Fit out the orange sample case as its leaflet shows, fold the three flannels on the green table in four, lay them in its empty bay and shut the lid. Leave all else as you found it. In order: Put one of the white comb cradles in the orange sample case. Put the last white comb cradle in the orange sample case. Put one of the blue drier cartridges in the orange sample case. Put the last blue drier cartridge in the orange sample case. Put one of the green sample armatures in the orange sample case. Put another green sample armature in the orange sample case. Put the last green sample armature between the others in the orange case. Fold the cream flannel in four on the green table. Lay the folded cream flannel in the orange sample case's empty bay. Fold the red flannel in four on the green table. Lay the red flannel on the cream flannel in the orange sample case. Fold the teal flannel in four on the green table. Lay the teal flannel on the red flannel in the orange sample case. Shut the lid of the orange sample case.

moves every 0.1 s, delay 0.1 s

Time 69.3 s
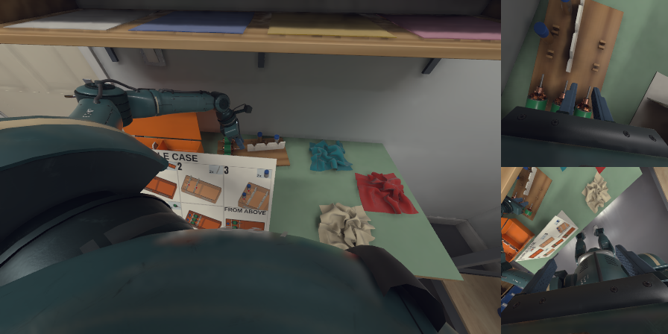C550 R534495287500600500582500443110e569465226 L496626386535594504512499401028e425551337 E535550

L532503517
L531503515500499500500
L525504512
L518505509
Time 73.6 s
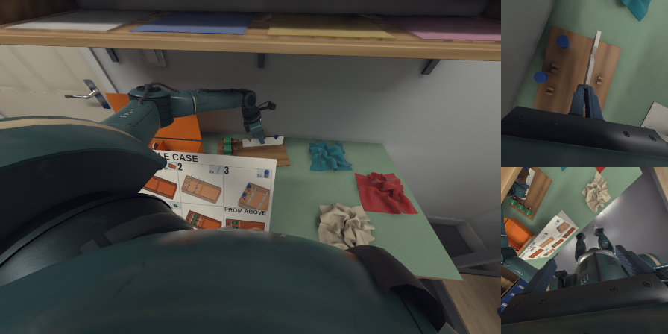C550 R534495287500600500582500443110e569465226 L515626391534594504512500401006e442554342 E535550

L479496486
L472495482
L472495482500501500500
L472496482
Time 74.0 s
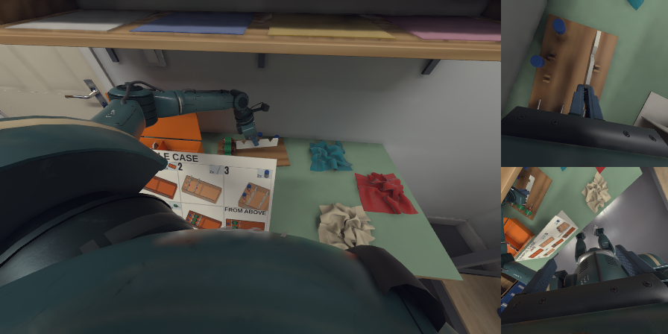C550 R534495287500600500582500443110e569465226 L505624385534594504512500401006e429552339 E535550

L472496482
L472495482
L472495483
L468497487500500500500
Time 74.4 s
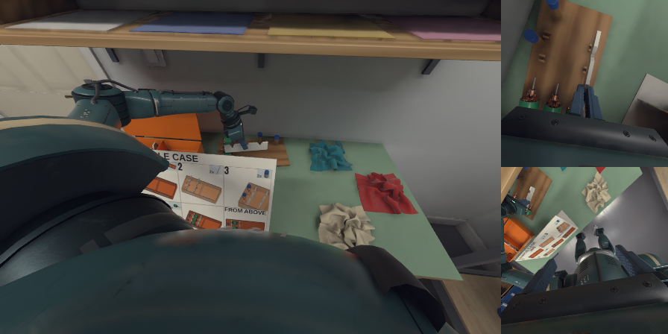C550 R534495287500600500582500443110e569465226 L493622377534594504511500401006e417549333 E535550

L464498491
L461499494500499500500
L461499494
L460499495
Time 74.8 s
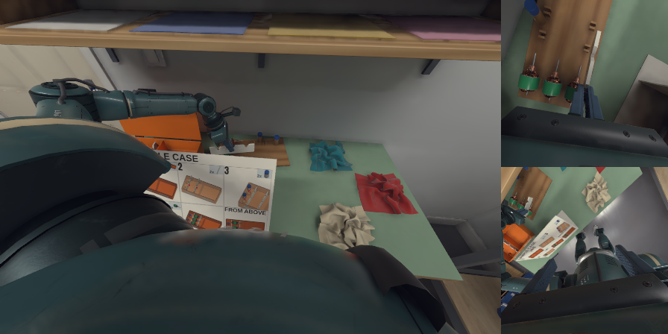C550 R534495287500600500582500443110e569465226 L478622374534594505512501401006e406545325 E535550

L460499494499499500500
L460499494
L460499494
L460499494500499500500
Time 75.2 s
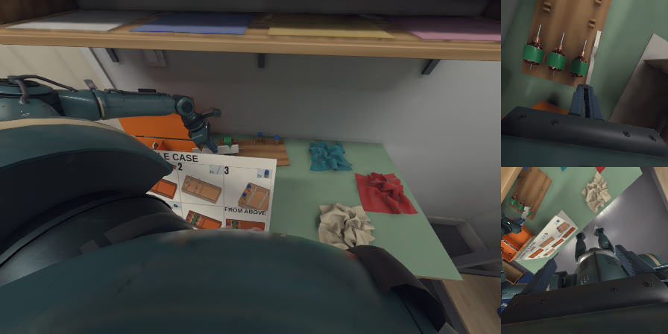C550 R534495287500600500582500443110e569465226 L462621372534594505514500401006e397540317 E535550

L462498495500498500500
L464499497500494500500
L468500501500489500500
L470500503500486500500
